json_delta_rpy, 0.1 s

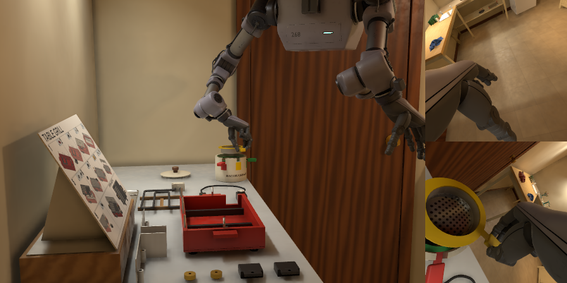R 99 -288 1007, 16 26 -95, -84 54 1, 16, tips 15 31 124, 22 61 126, 5 61 125, -12 43 56, -28 40 51. L 562 423 1120, 24 2 -97, 72 -67 17, 96, tips 15 12 123, 26 -105 124, 5 -106 125, -16 -106 122, -40 -102 103. Base. Camera 1795 610 1334, -84 -52 -15, -52 85 -1

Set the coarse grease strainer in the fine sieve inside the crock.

{"right": {"position": {"x": 0.5, "y": 0.2, "z": -2.1}, "rotation": {"roll": -0.4, "pitch": 0.6, "yaw": 0.5}, "grip": 0.01}}
